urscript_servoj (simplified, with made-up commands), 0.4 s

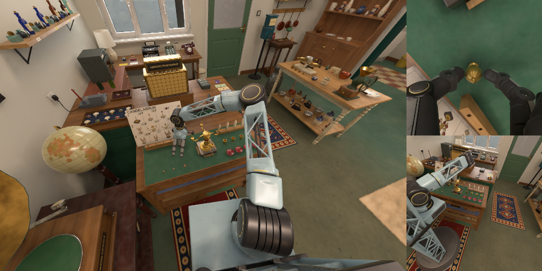R joints 19 72 64 99 -74 63 -89, 696 260 57, -1 0 -100, -94 34 0, 34, tips 0 -30 176, 30 125 157, 0 27 178, -30 124 157. Torso joints 535. Base. Head -8 49. Camera 17 193 909, 65 -9 -75, -14 -99 0
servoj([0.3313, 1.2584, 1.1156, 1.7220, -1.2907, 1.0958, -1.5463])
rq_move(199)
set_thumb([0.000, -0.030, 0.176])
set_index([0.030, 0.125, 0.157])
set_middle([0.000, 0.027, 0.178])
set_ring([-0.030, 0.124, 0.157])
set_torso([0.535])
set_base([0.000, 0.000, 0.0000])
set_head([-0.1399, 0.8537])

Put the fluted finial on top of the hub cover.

rq_move(235)
set_thumb([0.000, -0.023, 0.175])
set_index([0.030, 0.120, 0.160])
set_middle([0.000, 0.017, 0.176])
set_ring([-0.030, 0.122, 0.159])
set_base([0.000, 0.000, -0.0001])
set_head([-0.1419, 0.8543])
